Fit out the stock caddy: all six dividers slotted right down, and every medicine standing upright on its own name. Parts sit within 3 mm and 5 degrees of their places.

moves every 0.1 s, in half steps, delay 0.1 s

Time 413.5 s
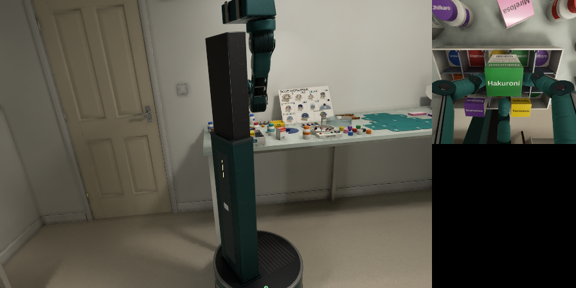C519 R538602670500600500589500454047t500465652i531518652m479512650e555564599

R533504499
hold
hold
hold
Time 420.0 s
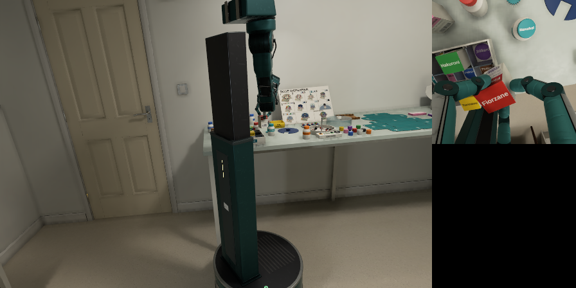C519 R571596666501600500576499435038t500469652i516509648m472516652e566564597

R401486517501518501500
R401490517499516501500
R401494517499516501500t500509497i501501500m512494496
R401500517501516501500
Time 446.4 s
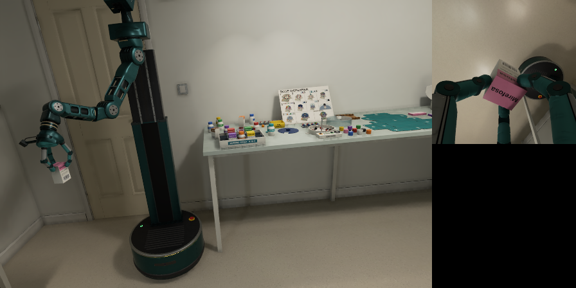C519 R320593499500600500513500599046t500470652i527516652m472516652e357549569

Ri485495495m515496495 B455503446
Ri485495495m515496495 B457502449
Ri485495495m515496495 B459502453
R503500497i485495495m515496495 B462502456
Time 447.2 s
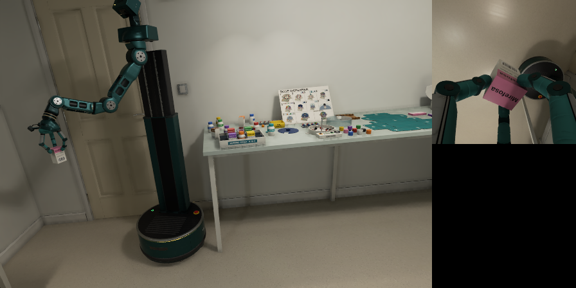C519 R280592560500600500543500590046t500470652i527516652m472516652e337549617

Ri485495495m515496495 B478500475
Ri485495495m515496495 B481500480
R500500497501498501500i485495495m515496495 B484500481
Ri485495495m515496495 B487500484
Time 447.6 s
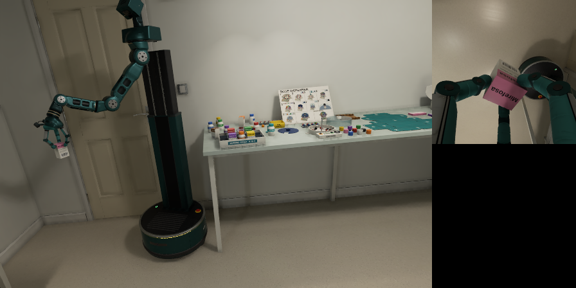C519 R274592578500600500550500586046t500470652i527516652m472516652e335549631

R502500496i485495495m516496495 B490500487
Ri485495495m516496495 B493500491
Ri485495495m516496495
Ri485495495m516496495
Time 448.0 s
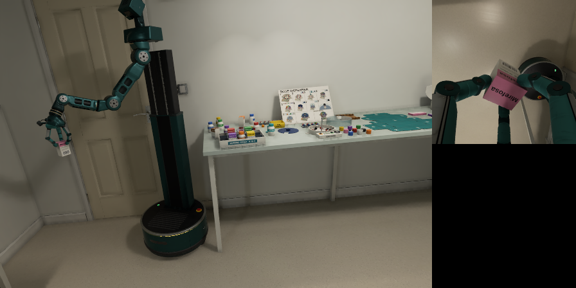C519 R272592585500600500552500585046t500470652i527516652m472516652e334549637

R499502499i485495495m516496495
Ri485495495m516496495
Ri485495495m516496495
Ri485495495m516496495
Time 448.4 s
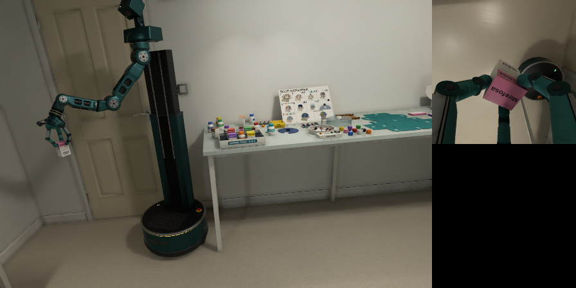C519 R272593585500600500552500585046t500470652i527516652m472516652e334549637

R501498501i485495495m516496495
Ri485495495m516496495
Ri485495495m516496495
Rt500507498i485495495m516496495
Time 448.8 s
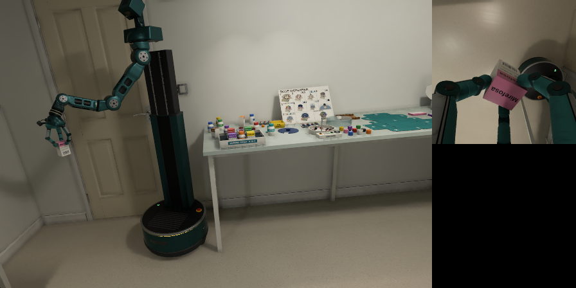C519 R272592585500600500553500585046t500470652i527516652m472516652e334549637

Ri485495495m516496495
Ri485495495m516496495 B500500502
Ri485495495m516496495 B500500506
Ri485495495m516496495 B500500511
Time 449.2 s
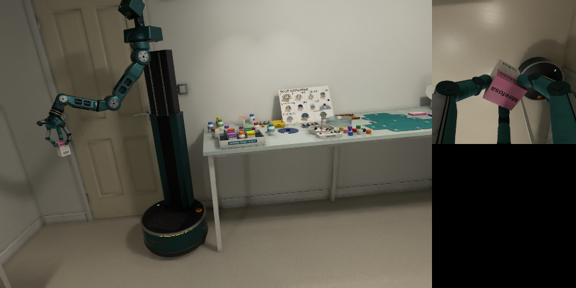C519 R272592585500600500552500585046t500470652i527516652m472516652e334549637

Ri485495495m516496495 B499500517
Ri485495495m516496495 B499500522
Ri485495495m516496495 B499500527
R501498499i485495495m516496495 B499500531
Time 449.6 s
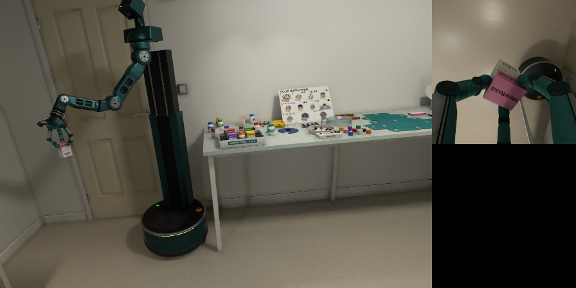C519 R278593579500600500548500588046t500470652i527516652m472516652e336549635

Ri485495495m516496495 B498500536
R501500499i485495495m516496495 B498500541
Ri485496495m516496495 B498500546
Ri485496495m516496495 B498500550
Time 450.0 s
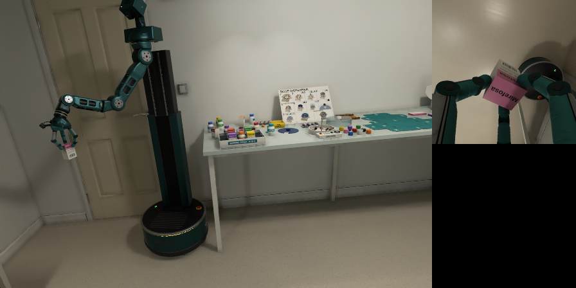C519 R291592568500600500538500593046t500470652i527516652m472516652e343549631

Ri485495495m516496495 B498500554
Ri485495495m516496495 B498500558
Ri485495495m516496495 B497500561
Ri485496495m516496495 B497500565
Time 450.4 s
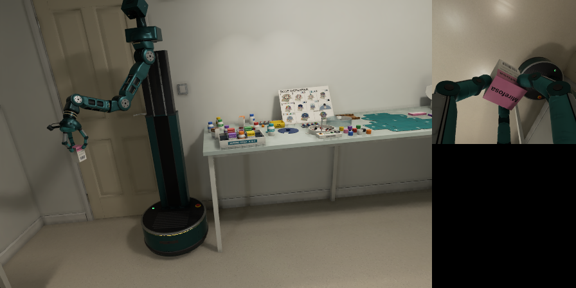C519 R313593554500600500522500598046t500470652i527516652m472516652e353549625

R503498500i485496495m516496495 B497500569
Ri485496495m516496495 B497500572
Ri485495495m516496495 B497500575
Ri485495495m516496495 B497500578
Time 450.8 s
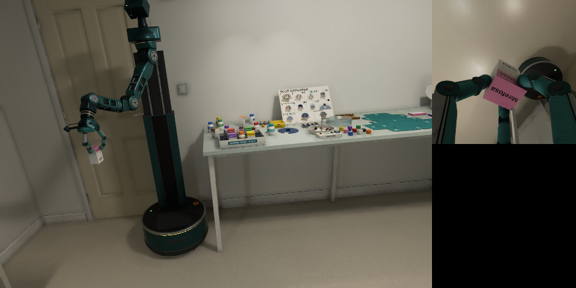C519 R343592543500600500501500600046t500470652i527516652m472516652e367549620

Ri485496495m516496495 B497500579
Ri485496495m516496495 B496500582
Ri485496495m516496495 B496500584
Ri485496495m516497495 B496500586
